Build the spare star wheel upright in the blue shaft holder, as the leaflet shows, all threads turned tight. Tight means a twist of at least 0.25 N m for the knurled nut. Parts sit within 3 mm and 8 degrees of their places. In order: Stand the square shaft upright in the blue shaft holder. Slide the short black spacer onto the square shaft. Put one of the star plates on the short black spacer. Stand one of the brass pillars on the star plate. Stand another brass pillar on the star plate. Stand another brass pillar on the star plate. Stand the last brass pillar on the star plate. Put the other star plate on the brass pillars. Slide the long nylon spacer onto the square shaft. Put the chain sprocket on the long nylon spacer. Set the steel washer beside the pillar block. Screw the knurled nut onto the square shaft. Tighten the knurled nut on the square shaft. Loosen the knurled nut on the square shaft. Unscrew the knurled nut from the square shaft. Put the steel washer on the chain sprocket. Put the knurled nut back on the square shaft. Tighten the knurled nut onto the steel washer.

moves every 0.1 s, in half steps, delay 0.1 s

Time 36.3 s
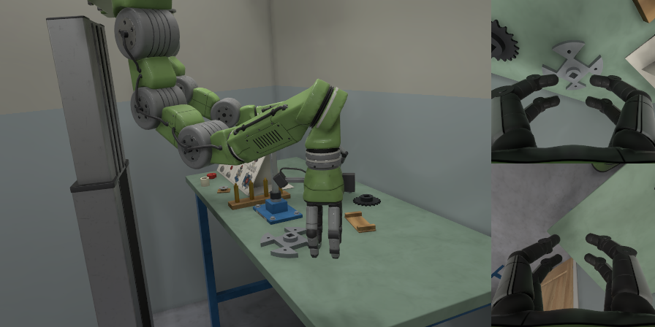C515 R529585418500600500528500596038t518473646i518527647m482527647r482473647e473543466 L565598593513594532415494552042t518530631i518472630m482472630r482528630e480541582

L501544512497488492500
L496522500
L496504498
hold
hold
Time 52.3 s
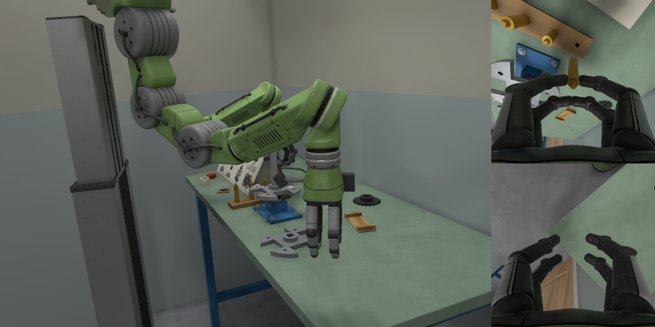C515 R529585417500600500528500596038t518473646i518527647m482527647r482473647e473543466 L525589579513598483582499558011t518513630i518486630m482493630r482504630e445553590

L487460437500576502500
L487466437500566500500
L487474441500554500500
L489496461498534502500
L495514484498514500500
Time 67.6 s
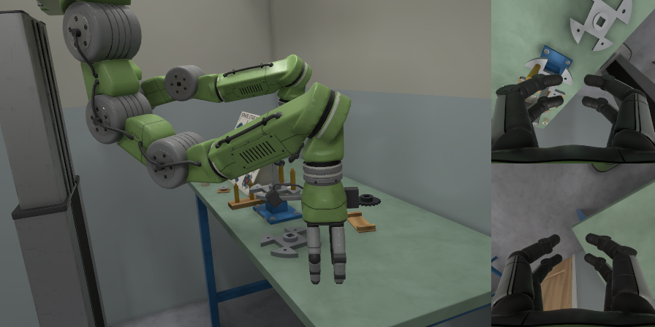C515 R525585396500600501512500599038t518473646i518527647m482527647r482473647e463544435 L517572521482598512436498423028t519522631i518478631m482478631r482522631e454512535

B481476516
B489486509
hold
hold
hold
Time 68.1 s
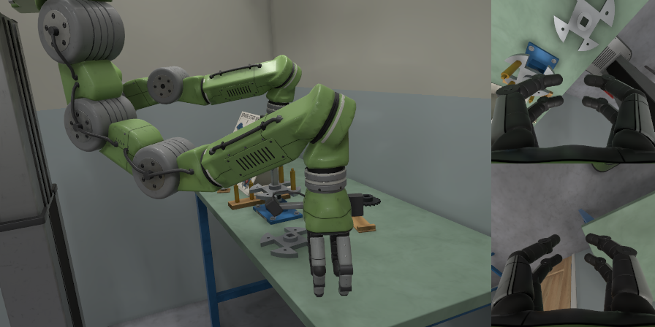C515 R525585389500600501507499600038t518473646i518527647m482527647r482473647e460544425 L510572513482598512440498420028t519522631i518478631m482478631r482522631e447512525

hold
hold
hold
hold
hold
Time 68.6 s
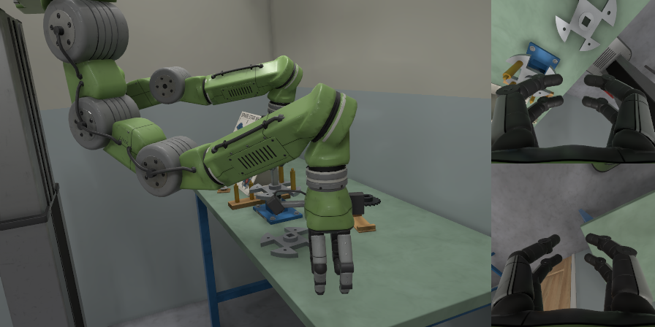C515 R525585389500600500508500600038t518473646i518527647m482527647r482473647e460544425 L511572514481598511440498420028t519522631i518478631m482478631r482522631e447512525

hold
hold
L483508517500508500500
L463516535500516500500e463534515
Re502500498 L443526558500530498500e440554525
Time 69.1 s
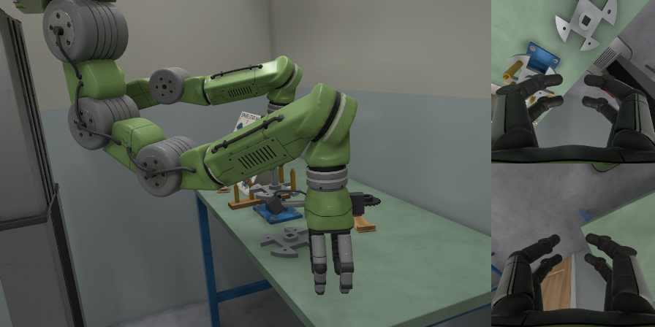C515 R526585390500600500507500600038t518473646i518527647m482527647r482473647e460544425 L509574517482598512437498423028t519522631i518478631m482478631r482522631e443516527

Re502496500 L434530575500544498500e423562532
R496496502 L430530593502556500500
L433528603502566500500
L449524610500572500500
L466522618502576500500
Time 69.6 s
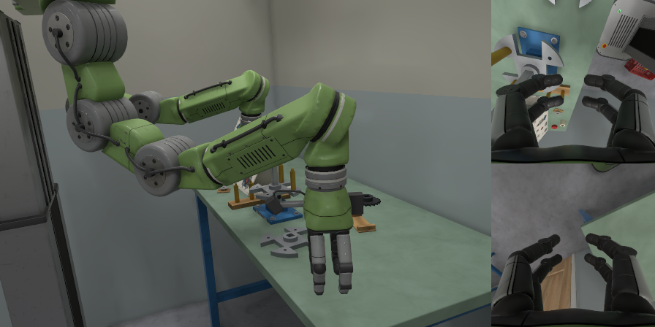C515 R525585389500600500507500600038t518473646i518527647m482527647r482473647e460544425 L494581537490598518410499456028t519522631i518478631m482478631r482522631e424530534

L488522621502576500500
L504522621502574500500
L518522620502572500500
L525524616502566500500
L526526596502552498500
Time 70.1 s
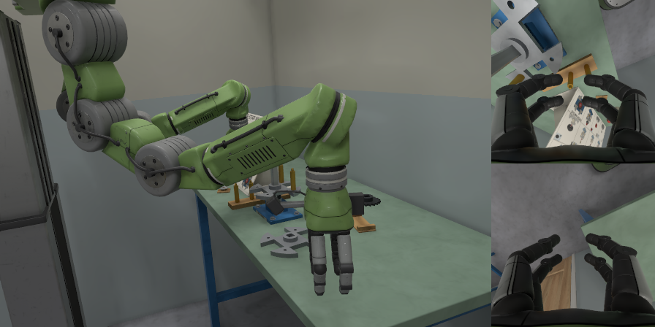C515 R525585389500600500507500600038t518473646i518527647m482527647r482473647e460544425 L492587569504598520403499525028t519522631i518478631m482478631r482522631e415543542

L522526574502536496500
L513530539502518498500
L503532512
L500522500
L498506500500500498500
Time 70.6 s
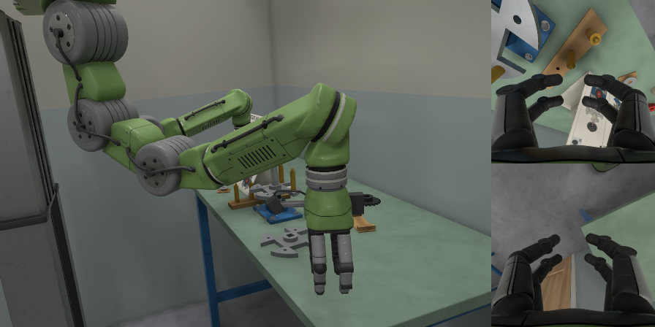C515 R525585389500600500507500600038t518473646i518527647m482527647r482473647e460544425 L497596585510598518414499551028t519522631i518478631m482478631r482522631e419547548

hold
hold
hold
Re500490502 L504522500e500494500
L506544498t500497500i500503500m500503500r500497500
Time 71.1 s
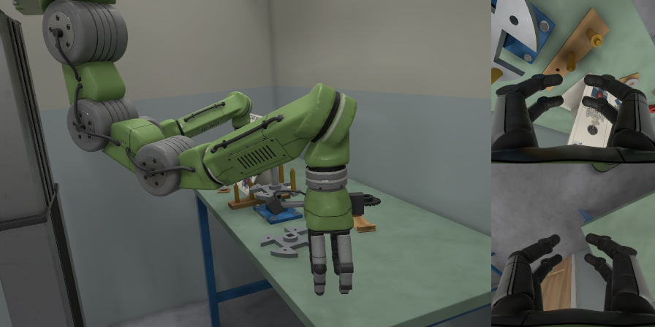C515 R525585389500600500507500600038t518473646i518527647m482527647r482473647e460544425 L497597585511598518414500551028t519522631i518478631m482478631r482522631e419547548

L504548498t500495500i500505500m500505500r500495500
L500542500i500505500m500505500r500495500
L498524500t500497500i500505500m500505500r500495500
Lt500498500i500505500m500505500r500495500
Lt500497500i500505500m500505500r500495500
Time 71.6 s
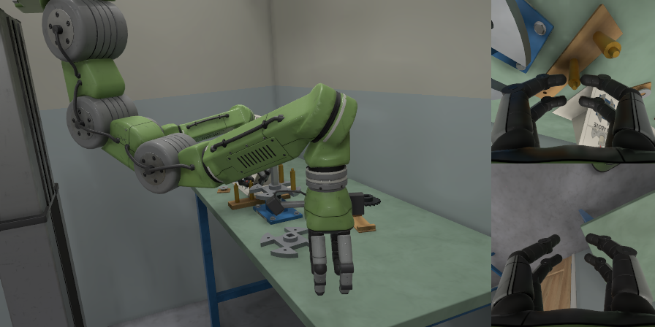C515 R525585389500600500507500600038t518473646i518527647m482527647r482473647e460542425 L498607584510598518414500551017t519517631i518484631m482484631r482516631e419548547

Li500505500m500505500r500495500
Lt500501500i500501500m500505500r500495500
Li500500499m500505500r500495500
Lm500505500r500495500
Lm500505500r500495500
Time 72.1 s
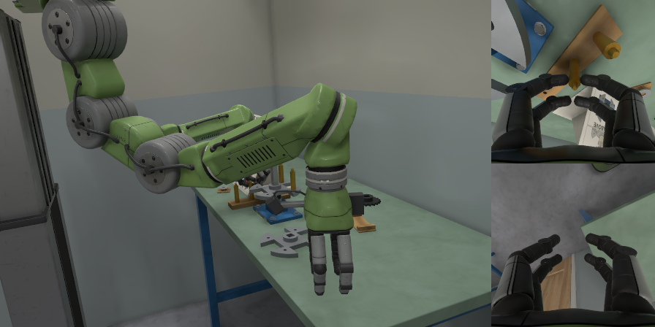C515 R525585389500600500507500600038t518473646i518527647m482527647r482473647e460542425 L498607584510598518414500551015t519517631i518486631m482492631r482508631e419548547

Lt500497499i500503499m500502499r500499499
Lt500495498i500507497m500504497r500497497
Lt500493497i500509496m500506495r500494495
hold
L498494502t499493497i500510495m500507496r500493496
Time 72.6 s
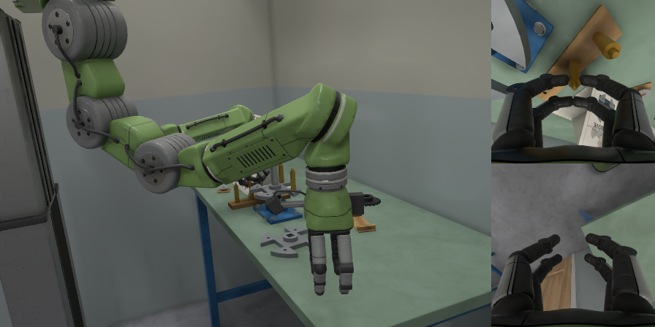C515 R525585389500600500507500600038t518473646i518527647m482527647r482473647e460542425 L498607584510598518414500551011t519515630i518488630m482494629r482506629e419548547

L496476502500502500500
L494456502500508500500
L491436487500530500500
L491424469500554500500
L496430455500568500500
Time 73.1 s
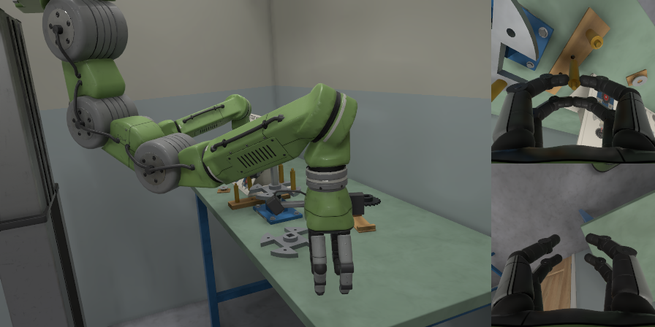C515 R525585389500600500507500600038t518473646i518527647m482527647r482473647e460542425 L497594581515598516427500569011t518514631i518488631m482494629r482506629e416546546

L502442446500574500500
L515452439498576502500
L526460434498574502500
L530468434500564502500
L529476438500552500500
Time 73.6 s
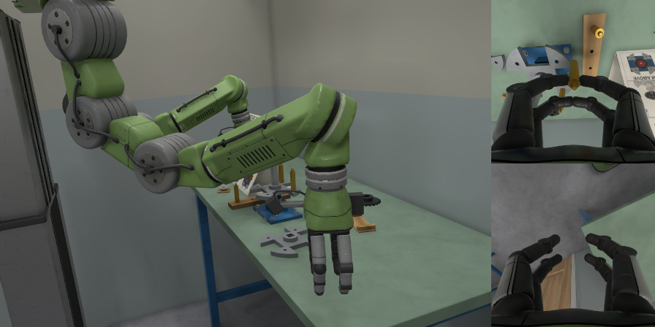C515 R525585389500600500507500600038t518473646i518527647m482527647r482473647e460542425 L502581564521598504486499599011t518514631i518488631m482494629r482506629e418543544

L519496459498532500500
L507516483498514500500
L500514496
hold
hold
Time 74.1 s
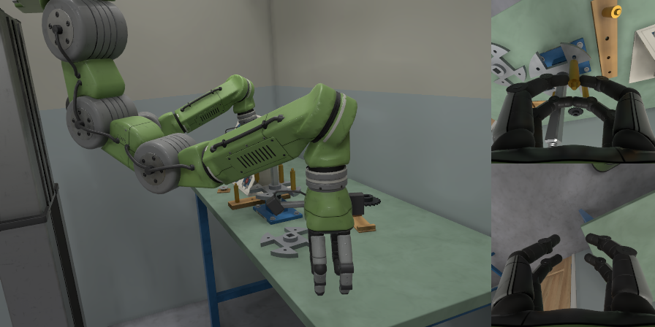C515 R525585389500600500507500600038t518473646i518527647m482527647r482473647e460542426 L506583558521598500501500600011t518514631i518488631m482494629r482506629e420543543

hold
hold
L498502502i499510496
L498506502500500502500i499510496
L496508502500500504500i499510496
L496508502i499510495
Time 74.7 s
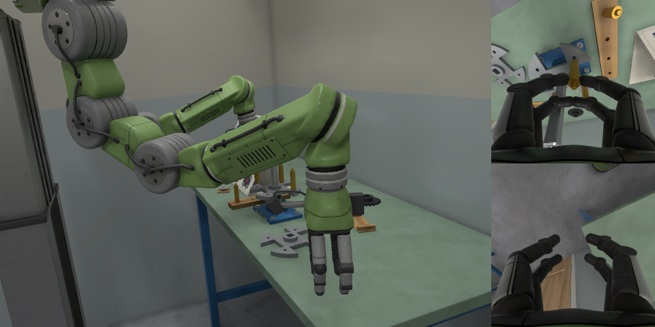C515 R525585389500600500507500600038t518473646i518527647m482527647r482473647e460542425 L505584558520598500501500600011t518514631i518488631m482494629r482506629e420543544

L498508502500500502500i498510495
L498508502500500502500i498510495
L498508500500500502500i498510495
L498508500i498510495
L498508502i498510495
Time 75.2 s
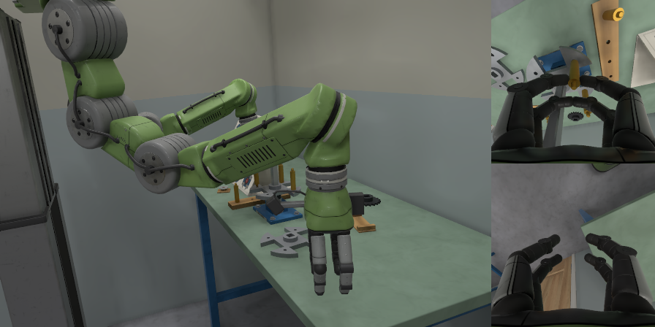C515 R525585389500600500507500600038t518473646i518527647m482527647r482473647e460542425 L505587558518598500501500600011t518514631i518488631m482494629r482506629e421544544

L498508502i498510495
L496508502i498510495
L496508502i498510495
L498506502i498510494
Li498510495
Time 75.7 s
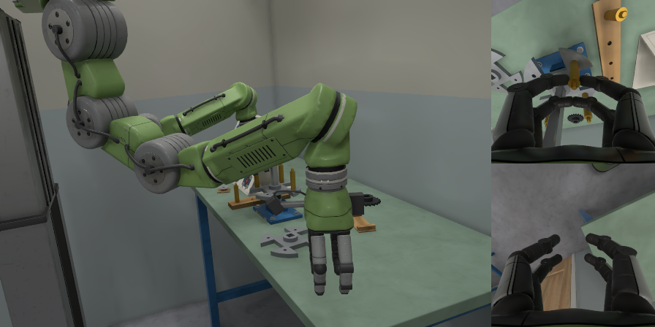C515 R525585389500600500507500600038t518473646i518527647m482527647r482473647e460542425 L505589559518598500501500600011t518514631i518488631m482494629r482506629e420545544

Lt501494497i498510495
L496500500i498510495
Li498510495
L496500502t500497498i499505497m500503498r500496498
L496498506t499500500i500501500m500501500r500499500
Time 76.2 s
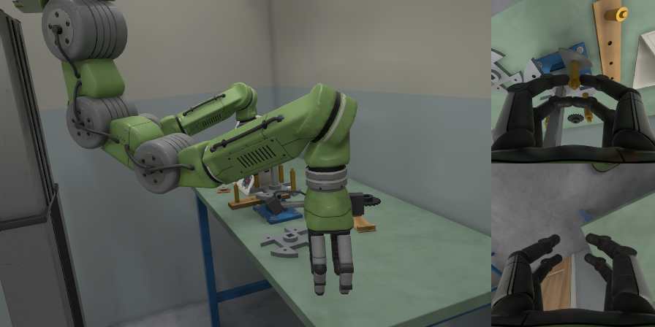C515 R525585389500600500507500600038t518473646i518527647m482527647r482473647e460542426 L505589558518598500501500600011t519515631i518488631m482494629r482506629e420545544

Lt500501500i500499500m500499500r500501500
Lt500502500i500499500m500498500r500502500
L498498502i500498500m500498500r500502500
Lt500503500i500497500m500497500r500503500
L496486502t500507500i500492499m500488500r500512500
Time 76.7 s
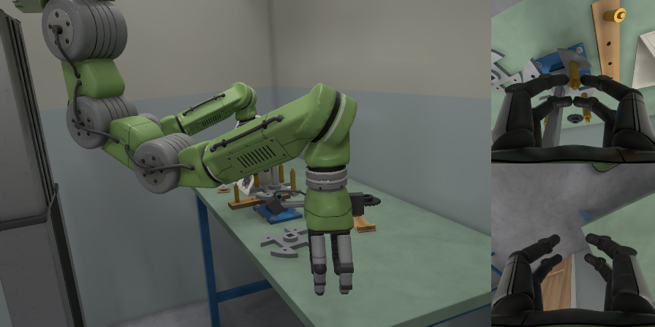C515 R525585389500600500507500600038t518473646i518527647m482527647r482473647e460542426 L505589559518598500501500600017t519518631i518485631m482491630r482509630e420545544

L492466501t500506500m500488501r500512501
L483454509t500500499i500498500m500493501r500507501
L470454522t500500499i500498500m500495500r500505500e490492505
L452476542500500498500m500497500r500503500e473506508
L434510565t500501500m500497500
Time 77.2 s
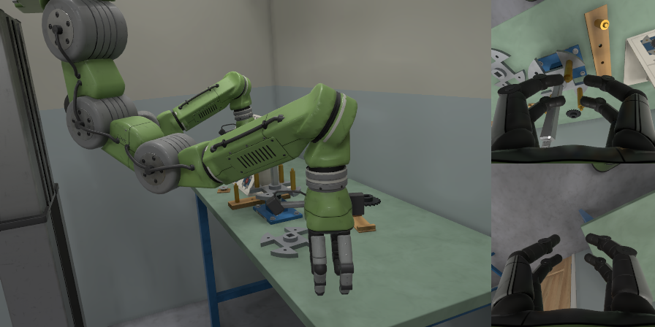C515 R525585389500600500507500600038t518473646i518527647m482527647r482473647e460542425 L501580562519598500501500600026t519522630i518479631m482480630r482520630e418543544

L430542570500500498500
L443562558500500498500
L465566535500500498500
L485554515
L496534502
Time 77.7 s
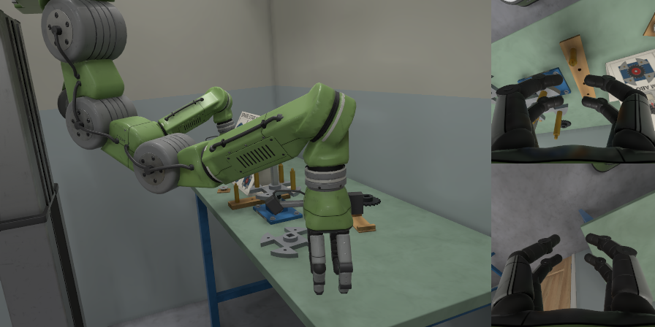C515 R525585389500600500508500600038t518473646i518527647m482527647r482473647e460543425 L487594576521598499501500600028t519522630i518478631m482478630r482521630e406550544

L498514498
L498502500
hold
hold
hold
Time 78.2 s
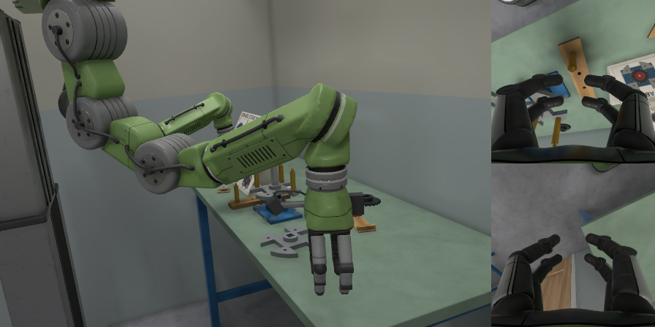C515 R525585389500600500507500600038t518473646i518527647m482527647r482473647e460543425 L487596576521598500501500600028t519522630i518478631m482478630r482521630e406551544

L500524498
L500546496t500496500i500503500m500503500r500498500
L500548498t500494500i500505500m500505500r500496500
L498538502t500494500r500496500
L496522502i500505500m500505500r500496500
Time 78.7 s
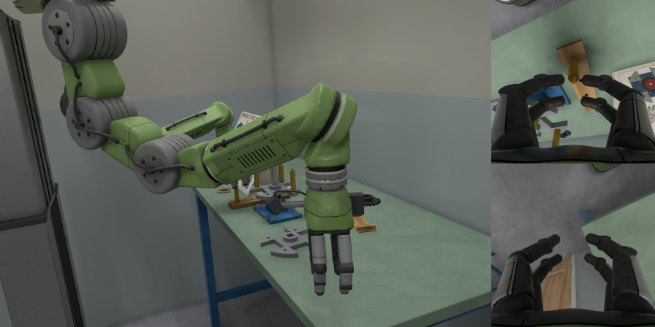C515 R525585389500600500507500600038t518473646i518527647m482527647r482473647e460543425 L488606575520598500501500600019t519517630i518482631m482482630r482518630e405553544

Lt500498500i500505500m500505500r500496500
Lt500498500i500505500m500505500r500496500
Lt500497500i500505500m500505500r500496500
Lt500502500i500499500m500505500r500496500
Lm500505500r500496500
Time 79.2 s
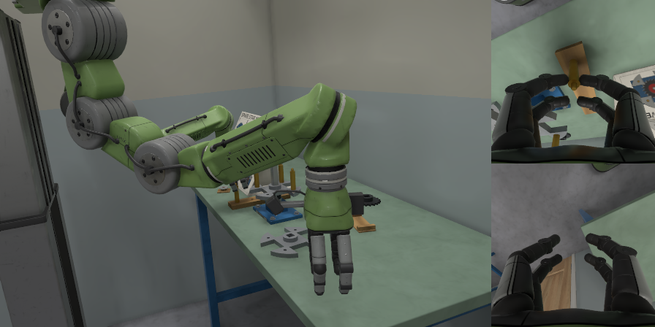C515 R525585389500600500507500600038t518473646i518527647m482527647r482473647e460543425 L487607576521598500501500600013t519515631i518486631m482488630r482513630e404553544

Li500499499m500505500r500496500
Lm500505500r500496501
Lm500504500r500496501
Lr500495500
Lt500497499i500502499m500502498r500498498
Lt500494498i500506497m500505496r500495496
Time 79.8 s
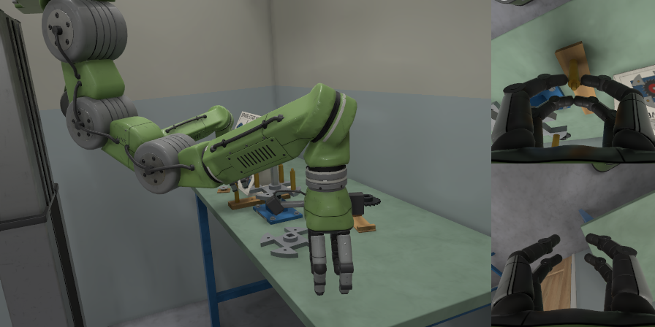C515 R525585389500600500507500600038t518473646i518527647m482527647r482473647e460543425 L487607576521598500501500600016t519517631i518485631m482494631r482508631e404553544

Lt500494500i500505500m500502499r500497499
Lt500498500i500501500r500498500
Lt500497499i500504498m500504498r500495498
Lt500496497i500508495m500508495r500492495
hold
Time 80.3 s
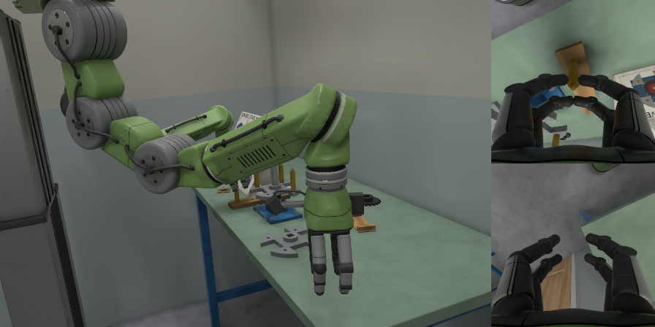C515 R525585389500600500507500600038t518473646i518527647m482527647r482473647e460543425 L487606576521598500501500600012t519514631i518486631m482494631r482507631e405553544

Lt500494497i500509496m500509495r500491495
hold
hold
L496474502500498500500
L494448496500492500500m500509495
